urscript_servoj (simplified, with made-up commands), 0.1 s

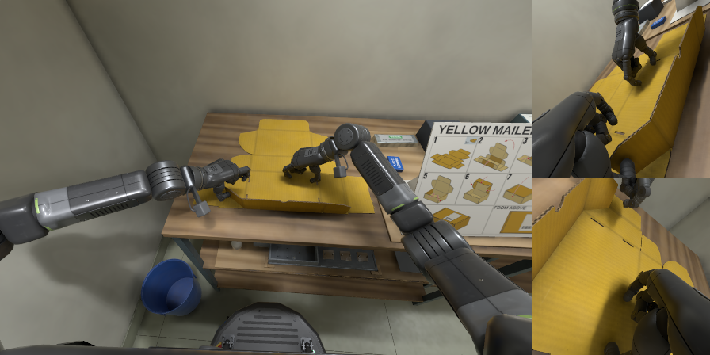R joints 44 20 -35 73 67 -77 -53, 524 -97 828, 2 1 -100, 21 98 2, 39, tips 15 10 114, 15 84 116, 6 44 75, -10 40 66, -21 39 60. L joints 58 53 -82 111 45 -27 24, 455 102 867, 20 -23 -95, -64 71 -30, 31, tips 16 -15 107, 16 -78 107, 6 -44 74, -10 -40 66, -22 -39 60. Torso joints 317. Base. Head 2 50. Camera 74 3 1402, 62 2 -78, 3 -100 0
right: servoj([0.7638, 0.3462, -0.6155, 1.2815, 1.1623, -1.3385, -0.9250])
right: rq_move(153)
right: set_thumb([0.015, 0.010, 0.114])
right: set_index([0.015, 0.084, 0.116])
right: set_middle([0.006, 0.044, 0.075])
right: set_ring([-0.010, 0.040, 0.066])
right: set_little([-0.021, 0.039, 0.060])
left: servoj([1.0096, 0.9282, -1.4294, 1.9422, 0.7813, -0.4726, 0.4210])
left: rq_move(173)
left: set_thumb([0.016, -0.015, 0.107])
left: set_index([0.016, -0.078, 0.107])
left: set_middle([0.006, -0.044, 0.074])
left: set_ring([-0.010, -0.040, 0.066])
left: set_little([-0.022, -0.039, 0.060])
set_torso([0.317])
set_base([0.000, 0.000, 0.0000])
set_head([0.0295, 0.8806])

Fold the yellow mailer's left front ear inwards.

right: servoj([0.7513, 0.3368, -0.6272, 1.2412, 1.1596, -1.3274, -0.9579])
right: rq_move(195)
right: set_thumb([0.012, 0.016, 0.115])
right: set_index([0.015, 0.084, 0.119])
right: set_ring([-0.010, 0.040, 0.065])
left: servoj([1.1745, 0.8369, -1.5724, 1.8203, 1.0697, -0.4331, 0.1786])
left: rq_move(174)
left: set_thumb([0.015, -0.016, 0.107])
left: set_middle([0.006, -0.043, 0.074])
left: set_little([-0.021, -0.039, 0.060])
set_torso([0.316])
set_base([0.000, 0.000, 0.0003])
